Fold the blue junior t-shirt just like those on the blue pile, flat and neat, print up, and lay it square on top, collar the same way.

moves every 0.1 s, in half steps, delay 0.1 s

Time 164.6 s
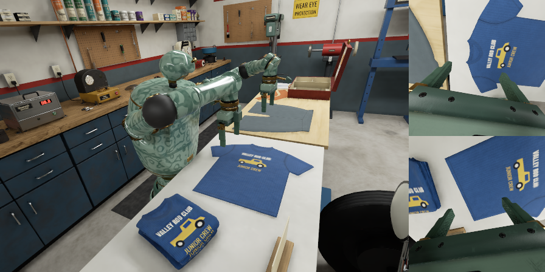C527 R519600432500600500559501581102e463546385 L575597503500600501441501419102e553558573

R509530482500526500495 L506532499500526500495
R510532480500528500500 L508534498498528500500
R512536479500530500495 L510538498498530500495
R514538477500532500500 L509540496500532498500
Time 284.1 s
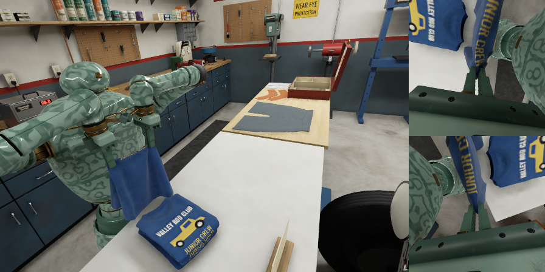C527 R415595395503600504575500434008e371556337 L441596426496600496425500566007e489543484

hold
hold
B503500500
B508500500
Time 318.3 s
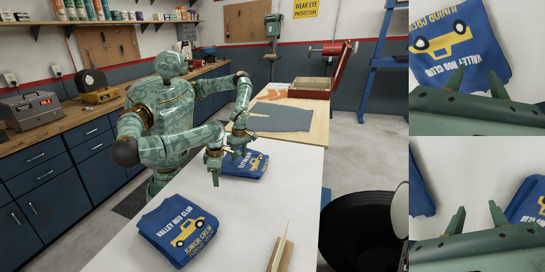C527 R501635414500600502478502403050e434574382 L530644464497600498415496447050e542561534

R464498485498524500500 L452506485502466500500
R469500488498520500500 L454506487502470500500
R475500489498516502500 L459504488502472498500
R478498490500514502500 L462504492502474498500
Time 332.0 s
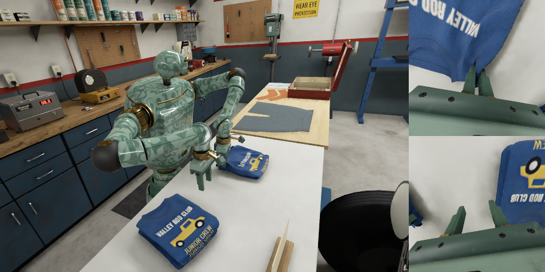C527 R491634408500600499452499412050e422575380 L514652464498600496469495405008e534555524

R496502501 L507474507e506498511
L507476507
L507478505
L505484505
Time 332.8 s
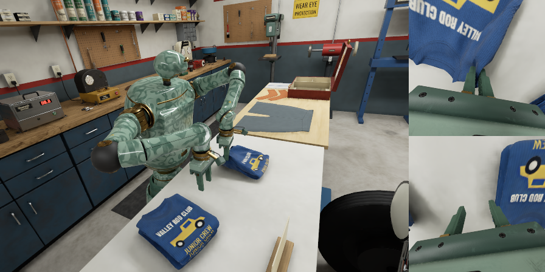C527 R490634408500600499452499412050e422575380 L517644466499600496469495405008e534549529

hold
L496502501
hold
L496500499
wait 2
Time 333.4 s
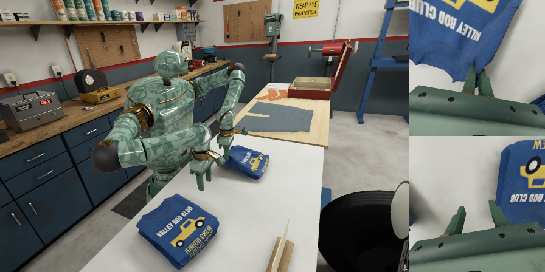C527 R490634408500600499452499412050e422575380 L517644465499600496469495405008e534549528

L496502503
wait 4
L496504501
L494508499
L491514498
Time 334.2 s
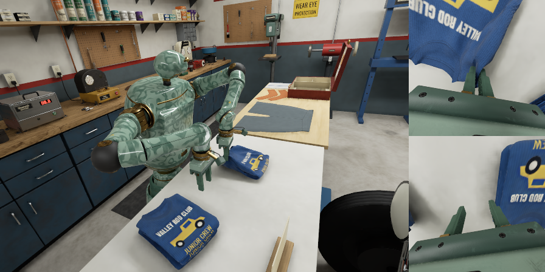C527 R490634408500600499452499412050e422575380 L517644465498600496469495405008e534550528

L489518498
L485524497
L485526497
L485528497
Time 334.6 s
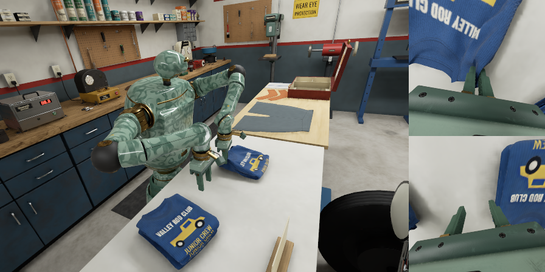C527 R490634408500600499452499412050e422575380 L514648464499600496469496405008e534552526

L485528497
L485526495
L487520497
L491514498
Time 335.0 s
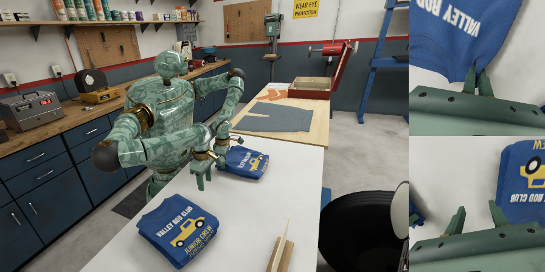C527 R490634408500600499452499412050e422575380 L512654463498600496469496405008e533555522

L494510499500500500505
hold
L496500499500500500504
L495498497
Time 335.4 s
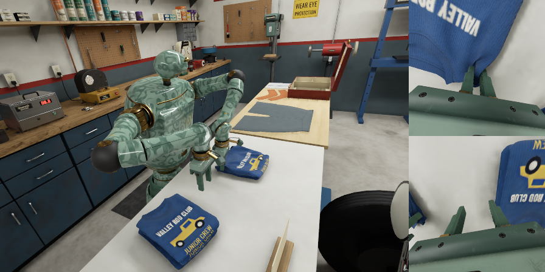C527 R490634408500600499452499412050e422575380 L511656462498600496469496405017e532557521

L495498497500500498504
L495498497
L495498497500500500504
L495498497
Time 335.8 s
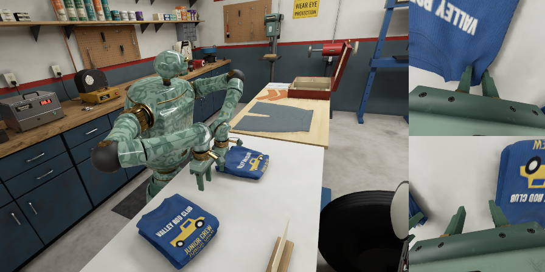C527 R490634408500600499452499412050e422575380 L511655461499600496469496405025e532556520

L498498498500500500504
L496498499
L495498497500500500504
L495498497
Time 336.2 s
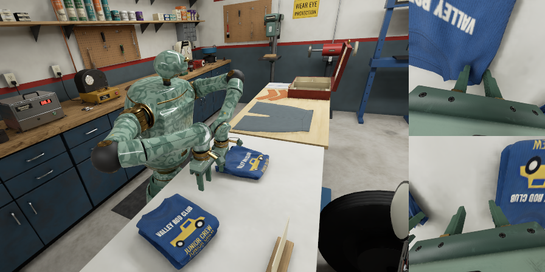C527 R490634408500600499452499412050e422575380 L510654461499600496469496405033e531556519

L495498497
hold
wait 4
L499500504
hold
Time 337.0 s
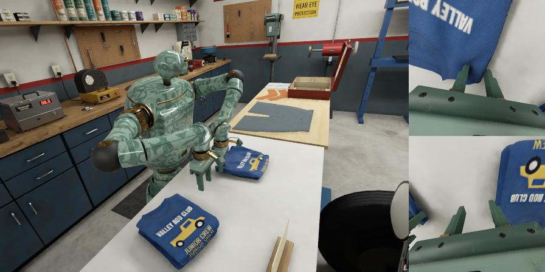C527 R490634408500600499452499412050e422575380 L510654460499600496469496405033e531556519

L498500502
hold
hold
L496502503
L498506502498500500497
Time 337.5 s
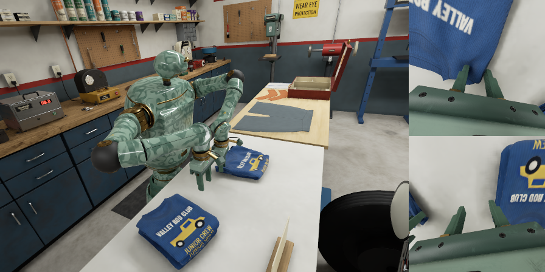C527 R490634408500600499452499412050e422575380 L510654460499600496469496405033e531556519

L498506502
L497506505500500500494
L497504505
L499502504500500500497
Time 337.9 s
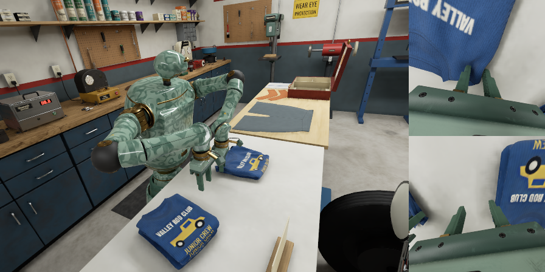C527 R490634408500600499452499412050e422575380 L510655460498600496468496405026e532557519

L499500506
L499500506500498498497
L499500504
L499500504500500500496
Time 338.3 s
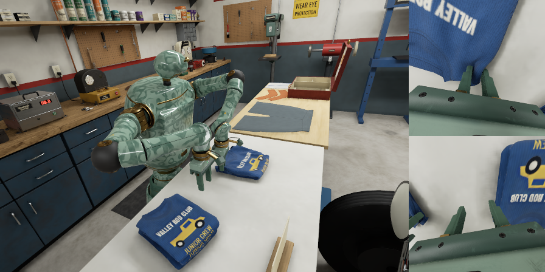C527 R490634408500600499452499412050e422575380 L511655461499600496469496405020e532557520

L499502506
L499502506500500500497
L497500507
L497500507500500500497
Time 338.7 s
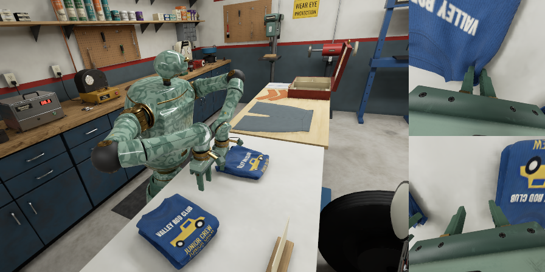C527 R490634408500600499452499412050e422575380 L511655462499600496469496405013e532556520

hold
L499502504500500500497
L499500506
L499500506
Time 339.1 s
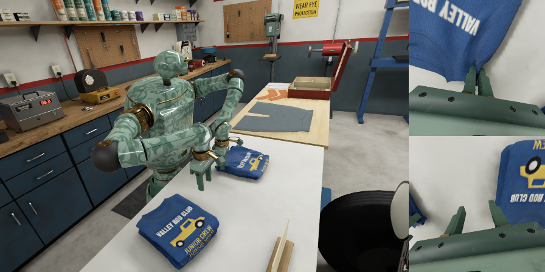C527 R490634408500600499452499412050e422575380 L511655463498600496469496405007e532556521

R498500502
L498502502
hold
hold
L496500503
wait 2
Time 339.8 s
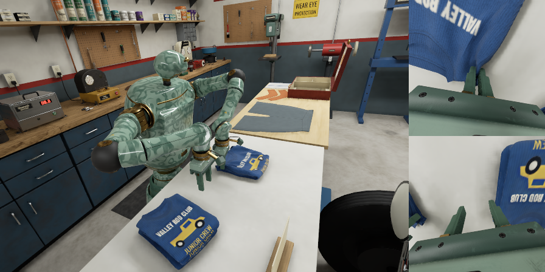C527 R491634408500600499452499412050e422575380 L511655463498600496469496405007e533556521

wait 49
L498498502
L498496502
L498490502
L498486502
L501482504
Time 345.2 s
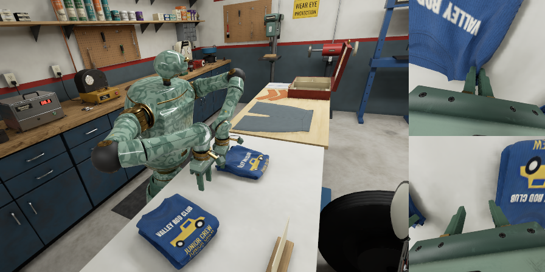C527 R491634408500600499452499412050e422575380 L512653463498600496469496405007e533555522

L501478504
L498478502
L498480502
L498482502
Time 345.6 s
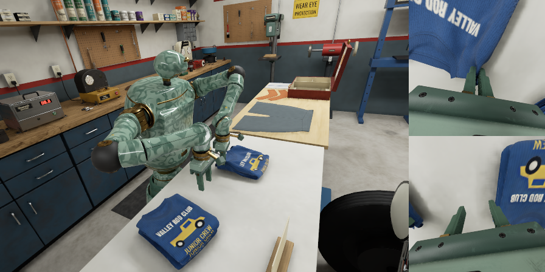C527 R491634408500600499452499412050e422575380 L512648464498600496469496405007e533552524

L498488502
L498494502
hold
hold
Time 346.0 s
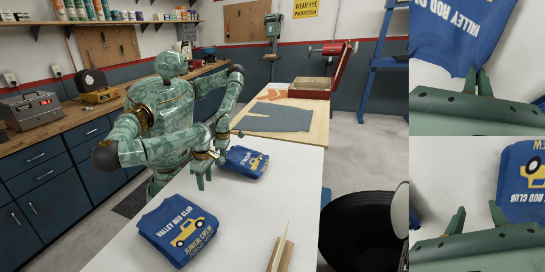C527 R491634408500600499452499412050e422575380 L512646464498600496469496405007e533551525

hold
L496506501
L496512501
L496518501
L494524501
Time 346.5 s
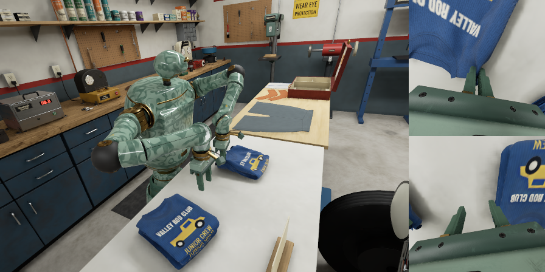C527 R491634408500600499452499412050e422575380 L512648464498600496469496405007e533551524

L494526501
L494526499
L494520499
L496514501500500498506
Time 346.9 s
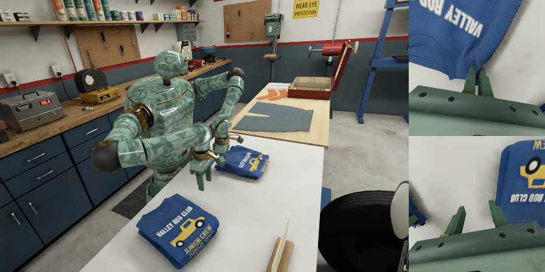C527 R491634408500600499452499412050e422575380 L511653463498600496469496405007e533555522

L496508499
L495502497500500500504
L495500497
L497500496498500500503
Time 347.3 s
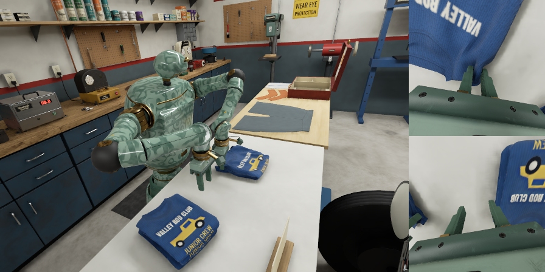C527 R490634408500600499452499412050e422575380 L511654463499600496469496405017e532556521

L495502497
L496502499
hold
hold
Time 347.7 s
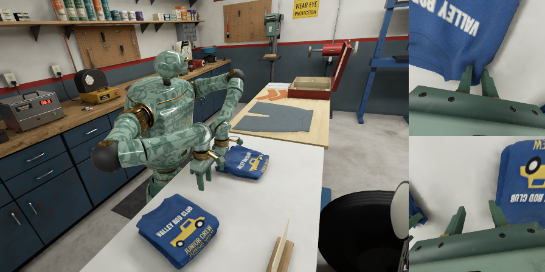C527 R491634408500600499452499412050e422575380 L511654462499600496469495405020e532556521

L496498501492502502504
L496496499485502505500
L498496498479500506500
L496498501477500507500
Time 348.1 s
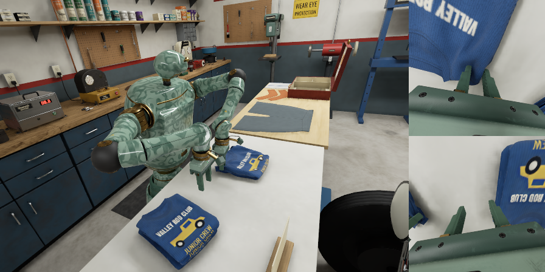C527 R490634408500600499452499412050e422575380 L511654461496599488469487406024e534556523

L496498503481500506500e525520532
L496498503483500506500
L496498503
L498500502496500501500
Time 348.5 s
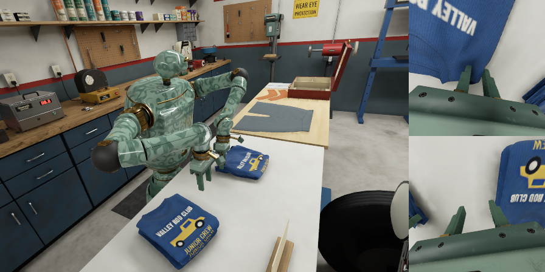C527 R490634408500600499452499412050e422575380 L511653461492596475470473409024e538557530

hold
hold
L496502501507498496505
L496504499515498495506
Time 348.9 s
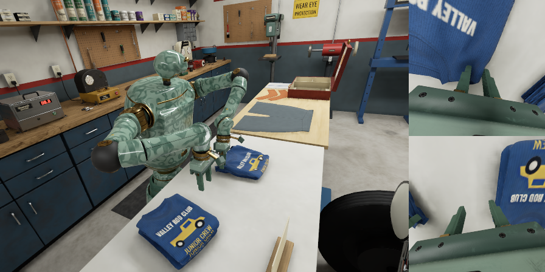C527 R491634408500600499452499412050e422575380 L511653461491596474470473409024e539557531

L495504497519500494500
L496506499521500494500
L496510503519500494500
L496510503515500495497
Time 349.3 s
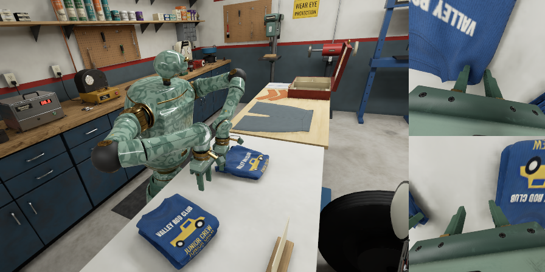C527 R491634408500600499452499412050e422575380 L511654461496599489469488406030e534556524

L496508503511500496496
L498506502505500497500
L498504502502500498503
L498502502
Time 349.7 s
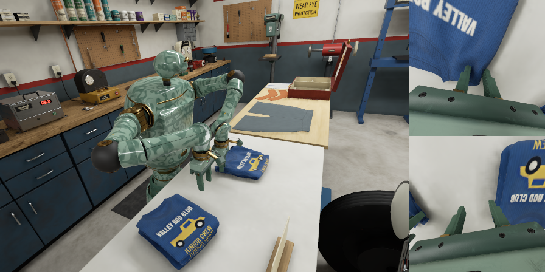C527 R490634408500600499452499412050e422575380 L511655461498600496469495405028e532557520

hold
L496500501500500500497
hold
L498502500500500500497
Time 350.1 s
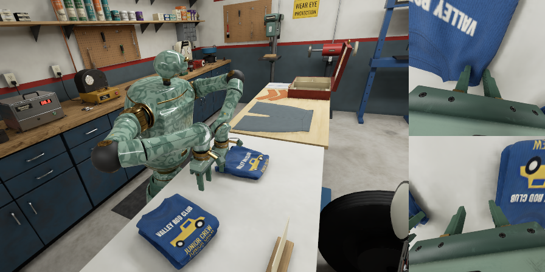C527 R491634408500600499452499412050e422575380 L510655461499600496469496405026e531557519

hold
L496500503500500500497
L496500501
L496500499500500500497
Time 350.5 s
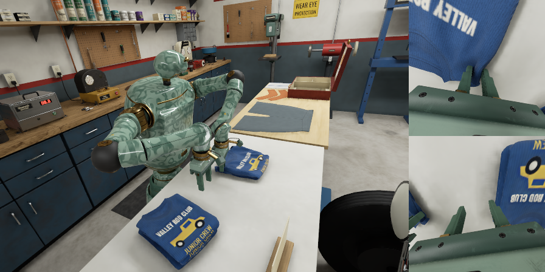C527 R491634408500600499452499412050e422575380 L510655461499600496469496405021e531557519

hold
L496502499500500500497
hold
L498500498498500498497
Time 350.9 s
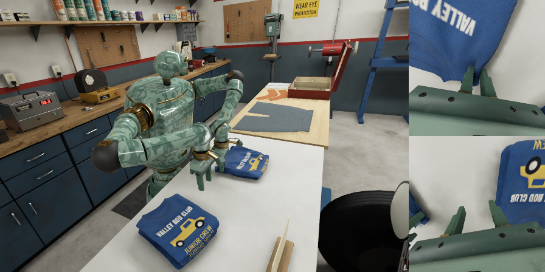C527 R491634408500600499452499412050e422575380 L510655460498600496469496405015e531557519

L498500498
L496500499500500500497
hold
L496502499
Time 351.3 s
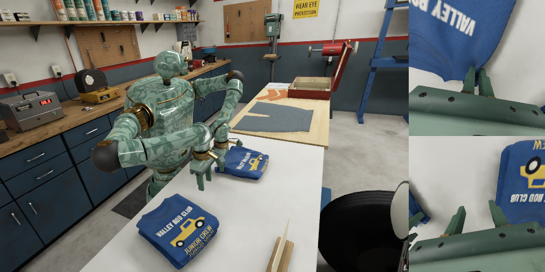C527 R491634408500600499452499412050e422575380 L510655460499600496469496405009e531557518

hold
L498500500500500500497
L498500500500500500505
hold
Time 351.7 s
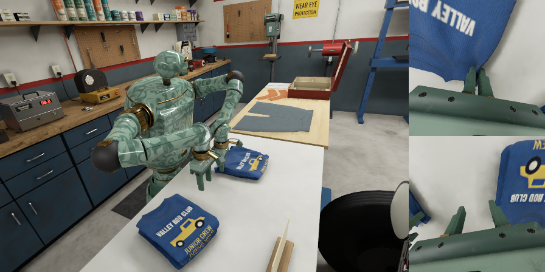C527 R490634408500600499452499412050e422575380 L510655459499600496469496405007e531557518

hold
L496500501500500498490
hold
hold
hold
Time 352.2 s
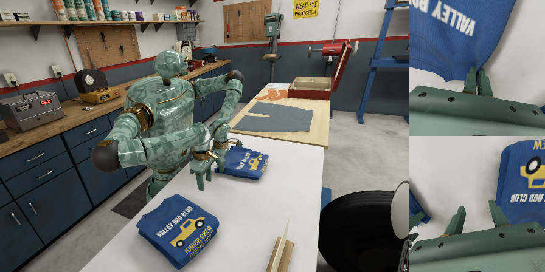C527 R490634408500600499452499412050e422575380 L510655459499600496469496405006e530557518

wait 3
L498500502
hold
L498496502
L498492502
L498486502
L498480502
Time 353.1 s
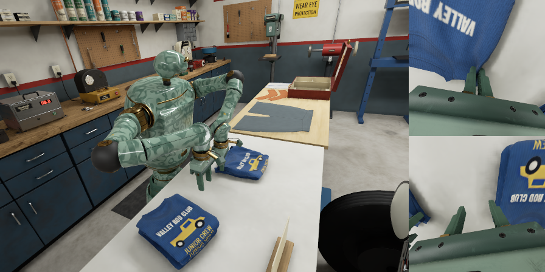C527 R491634408500600499452499412050e422575380 L510654459499600496469496405006e531557518

L501476504
L501474504
L501476504
L501478504
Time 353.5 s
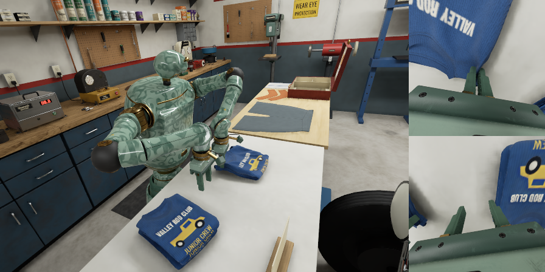C527 R491634408500600499452499412050e422575380 L511649459499600496469496405006e531553520

L500484502
L498490502
L498496502
hold
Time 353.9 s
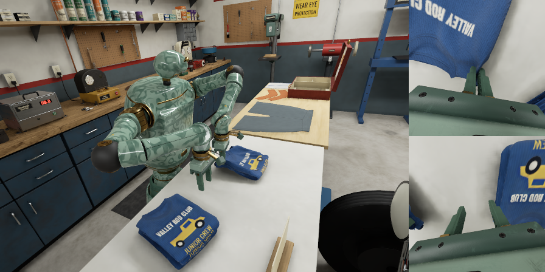C527 R491634408500600499452499412050e422575380 L511645460499600496469496405006e531551522

hold
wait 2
R498500502500500498500 L498500500
R503500504 L500498500
R507500505501498494500 L502494502500498500500
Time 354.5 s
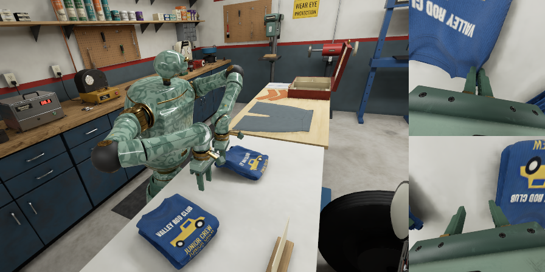C527 R491634408501600499452500412050e422575380 L512645460499600496469496405006e531551522

R511498506500496490500 L506490501500494500500
R516496507500494488500 L508486500500494500500
R520496508499492486500 L512484500500492500500
R525496511501490484500 L516482497500490500500
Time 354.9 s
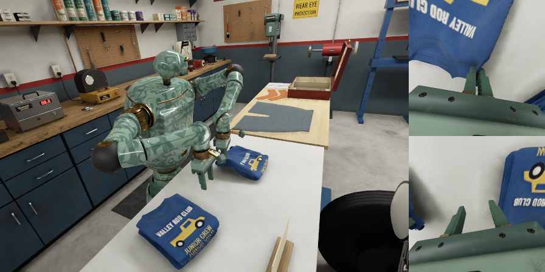C527 R494633409507600499455502411050e421575380 L513643459499600496472496404006e531550523

R529494512500488480500 L518480496500490500500
R531494514499488478500 L518478498500488500500
R536494515499488474500 L520474498500488500500
R538494515498486472500 L524474495500486500500
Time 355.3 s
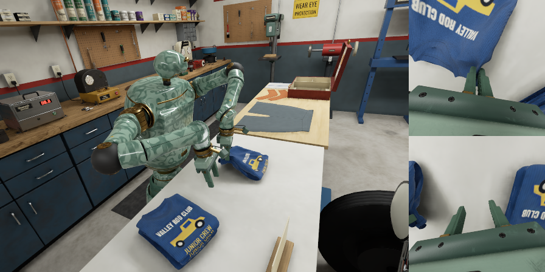C527 R500632411521598500463508407050e421577380 L518639459499600496480496402006e531548525

R538492517498484472500 L525474495502484500500
R539492519500484469500 L528474496502484500500
R537492523499482467497 L528474496500484500500
R536492525499482465500 L528474496500482500500
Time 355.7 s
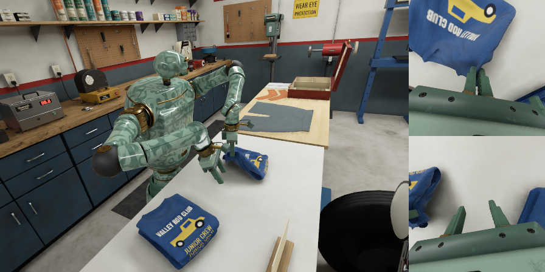C527 R509630415541591503476513404050e420579380 L524633457499600497491497400006e531546526

R536492525499482465500 L530476496500482500500e512524498
R534492528499482465500 L532478495502482498500e515534495
R531494530499482465500e506522501 L532484495502482498500e514532491
R525494532499482465500e507522503 L530486496500482500500e512534489
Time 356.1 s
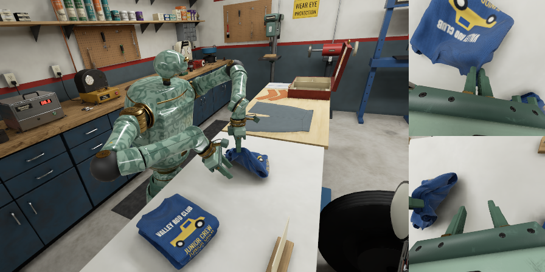C527 R518628420562578509494516401047e418584380 L531627456500600498504498400006e532546528

R521494532499482465500e507526503 L530488496500482500500e512536489
R519496535499482467500 L530492496502482500500
R517496533499484467500 L528494496502484500500
R513496534499484467500e511522504 L526494497500484500500e505534485
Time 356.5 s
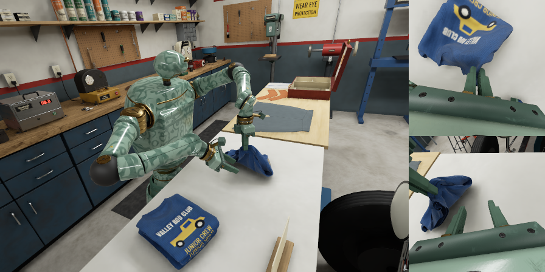C527 R523627427577561518511514402047e417588380 L538625454500600499517499401006e534549527

R509498535498484470500e511532506 L524496497500484498500e509542484
R507498535498484472500e512542508 L526500497500486498500
R507500533499486476500e512548510 L524500497500486500500
R504498530499488478500e511548512 L520500498500488500500
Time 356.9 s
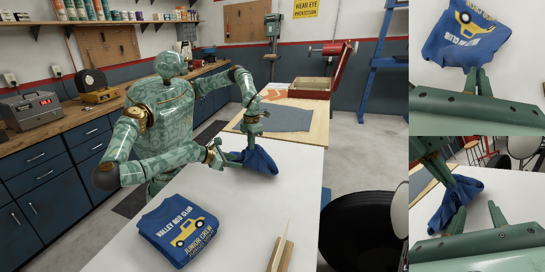C527 R526626433586543527526509404047e415595381 L544624453500600499528499404006e535553527

R502498528499488478500e509548512 L516500499500488500500e499536478
R501500524500490480500e509544514 L514502499500490500500e502540479
R502500520501492484500e511540514 L513502501500492498500e502538479
R502500518500494488500e513532512 L509500502500492498500
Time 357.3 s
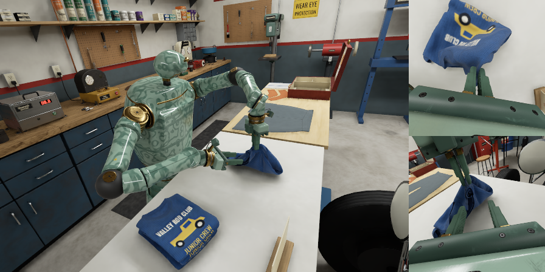C527 R528625439589529535535503406047e414604384 L549624452500600500536500407006e535555525

R499500515500496490500e514526509 L507500503500494500500
R498500511500496492500e514518507 L504502501500496500500
R497502507e513512505
hold
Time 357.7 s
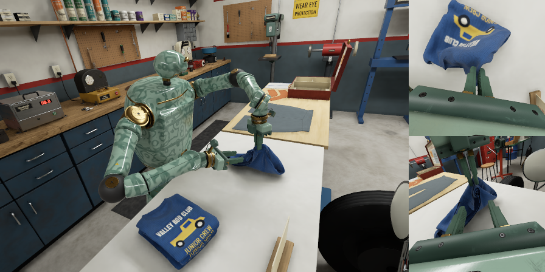C527 R528625442590522538539500408047e414610386 L551624452500600500540500408006e535557525

R497502505 L497500505
hold
hold
L496500503
hold
